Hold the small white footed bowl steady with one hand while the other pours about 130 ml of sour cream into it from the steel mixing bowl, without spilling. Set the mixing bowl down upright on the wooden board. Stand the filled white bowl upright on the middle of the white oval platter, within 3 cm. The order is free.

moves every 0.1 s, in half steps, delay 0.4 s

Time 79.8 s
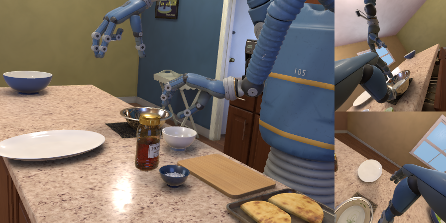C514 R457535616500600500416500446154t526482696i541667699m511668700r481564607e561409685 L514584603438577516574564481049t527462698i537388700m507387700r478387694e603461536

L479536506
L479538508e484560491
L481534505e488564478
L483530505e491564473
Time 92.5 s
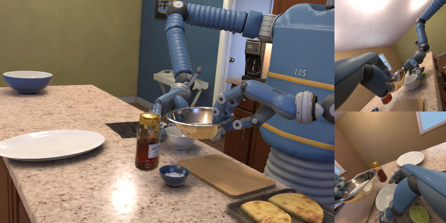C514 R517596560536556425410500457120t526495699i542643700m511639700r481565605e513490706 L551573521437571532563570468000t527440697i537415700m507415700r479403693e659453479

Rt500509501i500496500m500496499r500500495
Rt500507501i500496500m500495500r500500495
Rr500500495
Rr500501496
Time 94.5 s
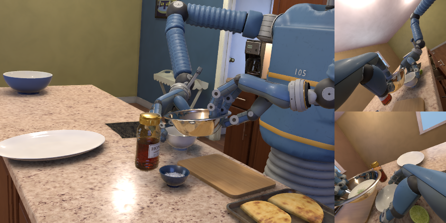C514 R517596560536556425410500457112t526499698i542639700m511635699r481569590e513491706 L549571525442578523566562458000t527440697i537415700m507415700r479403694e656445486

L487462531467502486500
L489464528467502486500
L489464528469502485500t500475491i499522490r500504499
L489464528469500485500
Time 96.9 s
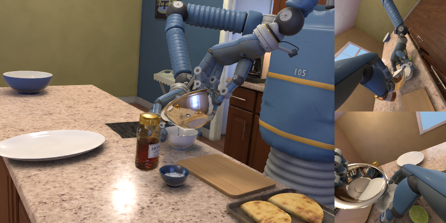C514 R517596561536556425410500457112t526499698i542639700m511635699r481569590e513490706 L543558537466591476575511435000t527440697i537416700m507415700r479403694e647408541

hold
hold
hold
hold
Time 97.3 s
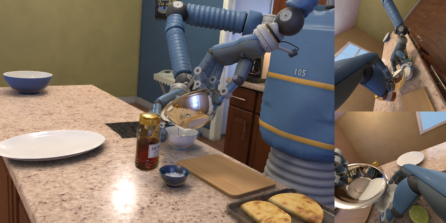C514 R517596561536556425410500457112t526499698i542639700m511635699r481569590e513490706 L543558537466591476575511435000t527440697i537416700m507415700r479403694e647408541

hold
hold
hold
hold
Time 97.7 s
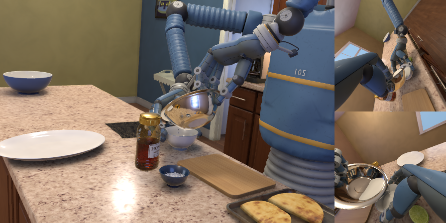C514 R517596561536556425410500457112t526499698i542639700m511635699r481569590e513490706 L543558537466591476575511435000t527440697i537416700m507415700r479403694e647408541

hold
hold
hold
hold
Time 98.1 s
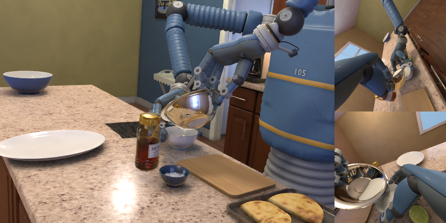C514 R517596561536556425410500457112t526499698i542639700m511635699r481569590e513490706 L543558537466591476575511435000t527440697i537416700m507415700r479403694e647408541

hold
hold
Li499520491r500505498
hold
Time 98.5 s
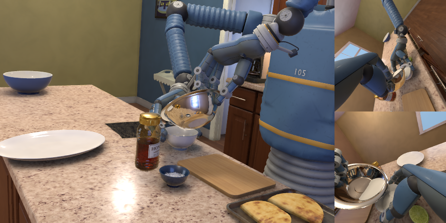C514 R517596561536556425410500457112t526499698i542639700m511635699r481569590e513490706 L543558537466591476575511435000t527440697i537416700m507415700r479403694e647408541

hold
hold
hold
hold
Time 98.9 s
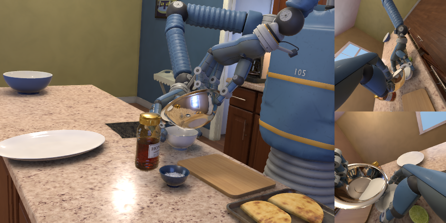C514 R517596561536556425410500457112t526499698i542639700m511635699r481569590e513490706 L543558537466591476575511435000t527440697i537416700m507415700r478403694e647408541

hold
hold
hold
hold
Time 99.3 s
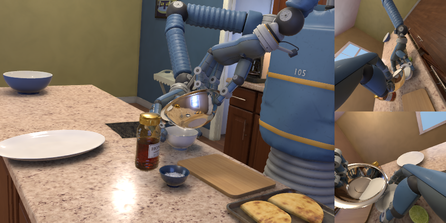C514 R517596561536556425410500457112t526499698i542639700m511635699r481569590e513490706 L543558537466591476575511435000t527440697i537416700m507415699r478403693e647408541

hold
hold
hold
hold
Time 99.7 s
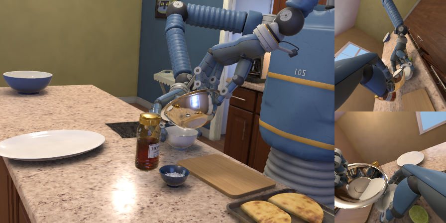C514 R517596561536556425410500457112t526499698i542639700m511635699r481569590e513490706 L543558537466591476575511435000t527440697i537416700m507415699r478403693e647408541

hold
hold
hold
hold
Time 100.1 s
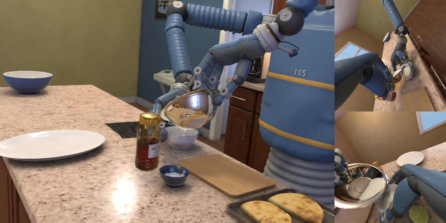C514 R517596561536556425410500457112t526499698i542639700m511635699r481569590e513490706 L543558537466591476575511435000t527440697i537416700m507415699r478403693e647408541

hold
hold
hold
hold
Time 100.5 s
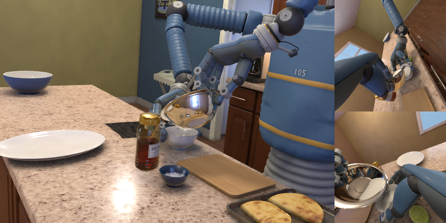C514 R517596561536556425410500457112t526499698i542639700m511635699r481569590e513490706 L543558537466591476575511435000t527440697i537416700m507415699r478403693e647408541

hold
hold
hold
hold
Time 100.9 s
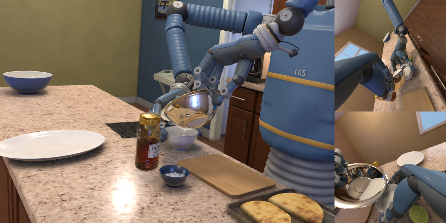C514 R517596561536556425410500457112t526499698i542639700m511635699r481569590e513490706 L543558537466591476575511435000t527440697i537416700m507415699r478403693e647408541

Rt499509501i499495500m501494500
hold
hold
hold
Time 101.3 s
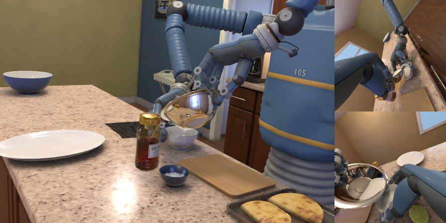C514 R517596561536556425410500457112t526499698i542639700m511635699r481569590e513490706 L543558537466591476575511435000t527440697i537416700m507415699r478403693e647408541

hold
hold
hold
hold
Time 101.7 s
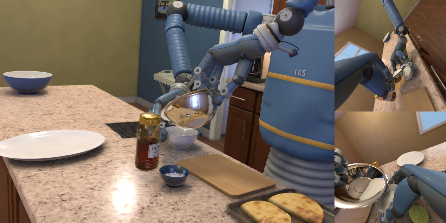C514 R517596561536556425410500457112t526499698i542639700m512635700r481569590e513490706 L543558537466591476575511435000t527440697i537416700m507415699r478403693e647408541

hold
Rt501509501
hold
hold
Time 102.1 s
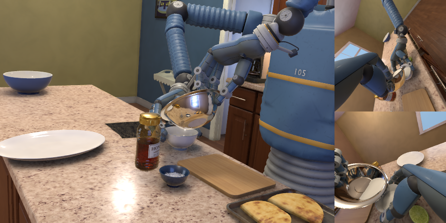C514 R517596561536556425410500457112t526499698i542639700m512635700r481569590e513490706 L543558537466591476575511435000t527440697i537416700m507415699r478403693e647408541

hold
Lt499475491
hold
hold
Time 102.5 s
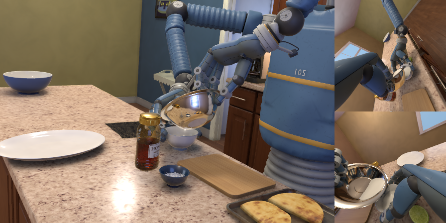C514 R517596561536556425410500457112t526498698i542638700m512635700r481569590e513490706 L543558537466591476575511435000t527440697i537416700m507415699r478403693e647408541

hold
hold
hold
hold
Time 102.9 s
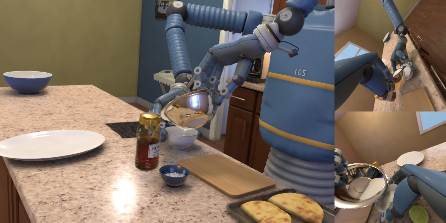C514 R517596561536556425410500457112t526498698i542638700m512634700r481569590e513490706 L543558537466591476575511435000t527440697i537416700m507415699r478403693e647408541

hold
hold
hold
hold
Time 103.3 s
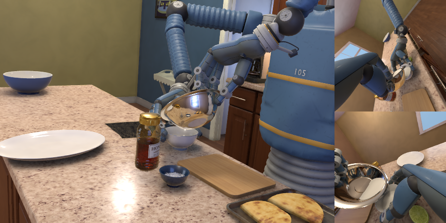C514 R517596561536556425410500457112t526498698i542638700m512634700r481569590e513490706 L543558537466591476575511435000t527440697i537416700m507415699r478403693e647408541

hold
hold
hold
hold
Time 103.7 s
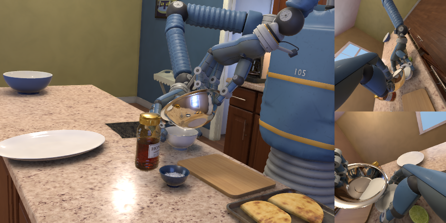C514 R517596561536556425410500457112t526498698i542638700m512634700r481569590e513490706 L543558537466591476575511435000t527440697i537416700m507415699r478403693e647408541

hold
hold
hold
Rt502510501i499496500m500494499
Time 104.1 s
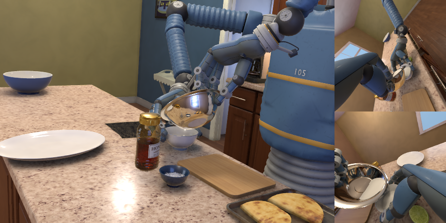C514 R517596561536556425410500457112t526498698i542638700m512634700r481569590e513490706 L543558537466591476575511435000t527440697i537416700m507415699r478403693e647408541

hold
hold
hold
hold
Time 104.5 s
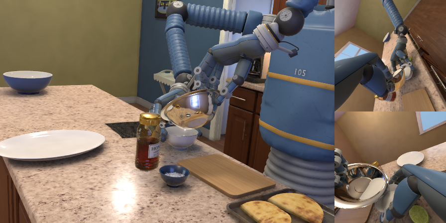C514 R517596561536556425410500457112t526498698i542638700m512634700r481569590e513490706 L543558537466591476575511435000t527440697i537416700m507415699r478403693e647408541

hold
hold
hold
Rt499510501
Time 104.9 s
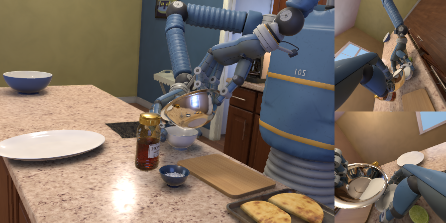C514 R517597561536556425410500457112t527499698i541638700m511634699r481569590e513490706 L543558537466591476575511435000t527440697i537416700m507415699r478403693e647408541

hold
hold
hold
hold
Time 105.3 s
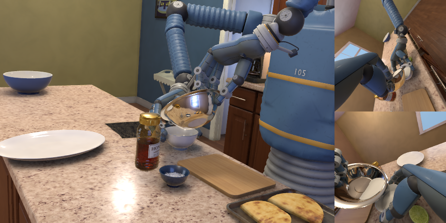C514 R517597561536556425410500457112t527499698i541638700m511634699r481569590e513490706 L543558537466591476575511435000t527440697i537416700m507415699r478403693e647408541

hold
hold
hold
hold
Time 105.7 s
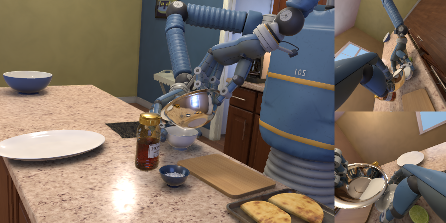C514 R517596561536556425410500457112t526499698i541638700m511634699r481569590e513490706 L543558537466591476575511435000t527440697i537416700m507415699r478403693e647408541

hold
hold
hold
hold
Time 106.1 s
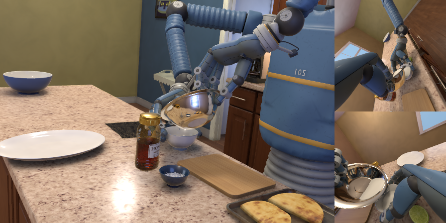C514 R517596561536556425410500457112t526499698i541638700m511634699r481569590e513490706 L543558537466591476575511435000t527440697i537416700m507415699r478403693e647408541

hold
hold
hold
hold
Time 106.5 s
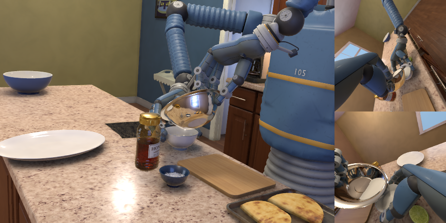C514 R517596561536556425410500457112t526499698i541638700m511634699r481569590e513490706 L543558537466591476575511435000t527440697i537416700m507415699r478403693e647408541

hold
hold
hold
hold
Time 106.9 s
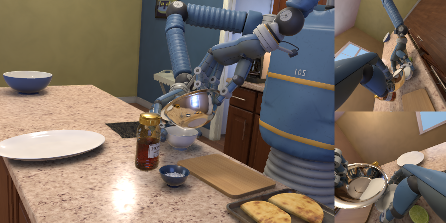C514 R517596561536556425410500457112t526499698i541638700m511634699r481569590e513490706 L543558537466591476575511435000t527440697i537416700m507415699r478403693e647408541

hold
hold
hold
hold
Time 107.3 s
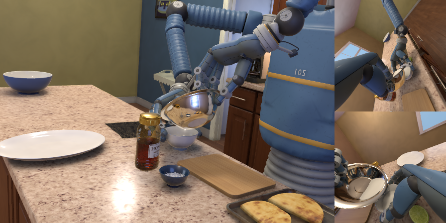C514 R517596561536556425410500457112t526499698i541638700m511634699r481569590e513490706 L543558537466591476575511435000t527440697i537416700m507415699r478403693e647408541

hold
hold
hold
hold
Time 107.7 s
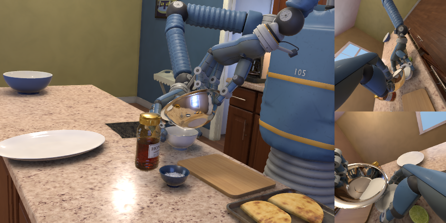C514 R517596561536556425410500457112t526499698i541638700m511634699r481569590e513490706 L543558537466591476575511435000t527440697i537416700m507415699r478403693e647408541

hold
hold
hold
hold
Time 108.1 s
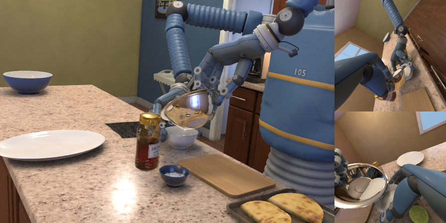C514 R517596561536556425410500457112t526499698i541638700m511634699r481569590e513490706 L543558537466591476575511435000t527440697i537416700m507415699r478403693e647408541

hold
hold
hold
hold
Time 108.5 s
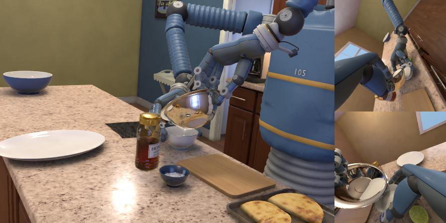C514 R517596561536556425410500457112t526499698i541638700m511634699r481569590e513490706 L543558537466591476575511435000t527440697i537416700m507415699r478403693e647408541

hold
hold
hold
hold
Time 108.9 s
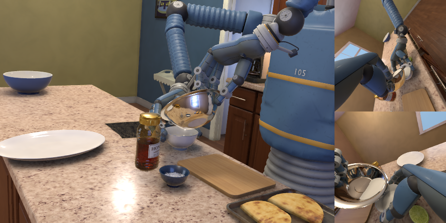C514 R517596561536556425410500457112t526499698i541638700m511634699r481569590e513490706 L543558537466591476575511435000t527440697i537416700m507415699r478403693e647408541

hold
hold
hold
hold
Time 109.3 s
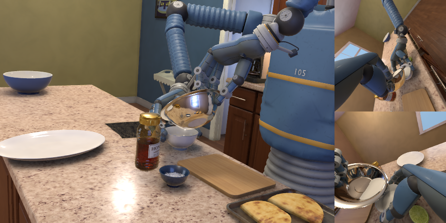C514 R517596561536556425410500457112t526499698i541638700m511634699r481569590e513490706 L543558537466591476575511435000t527440697i537416700m507415699r478403693e647408541

hold
hold
hold
Lt498476491i499520492r500505498
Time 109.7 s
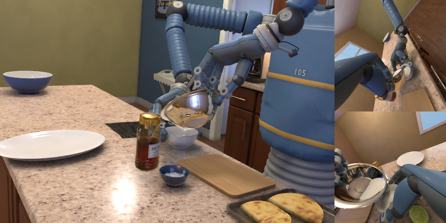C514 R517596561536556425410500457112t526499698i541638700m511634699r481569590e513490706 L543558537466591476575511435000t527440697i537416700m507415699r478403693e647408541

hold
hold
hold
hold
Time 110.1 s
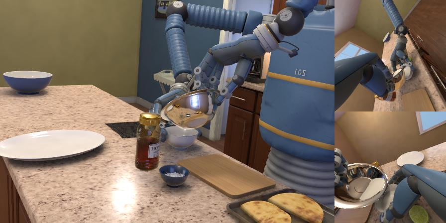C514 R517596561536556425410500457112t526499698i541638700m511634699r481569590e513490706 L543558537466591476575511435000t527440697i537416700m507415699r478403693e647408541

hold
hold
hold
hold
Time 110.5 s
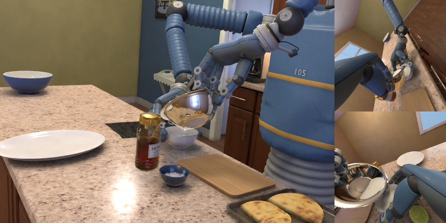C514 R517596561536556425410500457112t526499698i541638700m511634699r481569590e513490706 L543558537466591476575511435000t527440697i536416700m507416699r478404693e647408541

hold
hold
hold
hold
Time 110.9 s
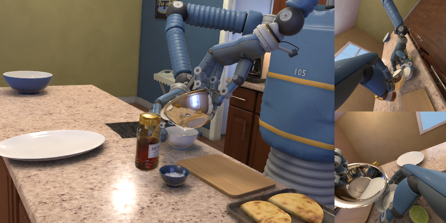C514 R517596561536556425410500457112t526499698i541638700m511634699r481569590e513490706 L543558537466591476575511435000t527440697i536416700m507416699r478404693e647408541

hold
Ri501496500m499494499
hold
hold
